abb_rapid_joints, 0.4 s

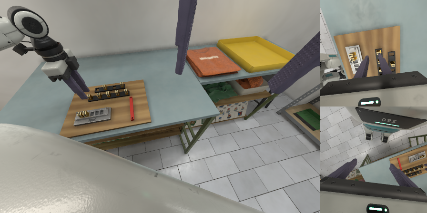R joints 143 17 -94 94 -39 98 -101, 304 -28 333, 0 0 -100, 0 100 0, 128. L joints -32 92 40 110 95 -97 -37, 358 456 82, -1 0 -100, 86 51 -1, 36. Torso joints 269. Base. Camera 141 23 430, 58 19 -80, 31 -95 0
T_ROB_R: MoveAbsJ [142.9,17.4,-93.9,93.9,-38.7,98.3,-101.3], vmax, fine, tool0;
T_ROB_R: g_MoveTo 128.0;
T_ROB_L: MoveAbsJ [-32.4,92.1,39.9,110.4,94.7,-96.6,-37.3], vmax, fine, tool0;
T_ROB_L: g_MoveTo 36.1;
Set_torso [268.7];
Set_base [0.0,0.0,0.0];

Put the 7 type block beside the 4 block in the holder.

T_ROB_L: MoveAbsJ [-34.7,95.3,37.6,105.9,94.9,-91.3,-40.3], vmax, fine, tool0;
Set_base [0.1,0.0,0.0];
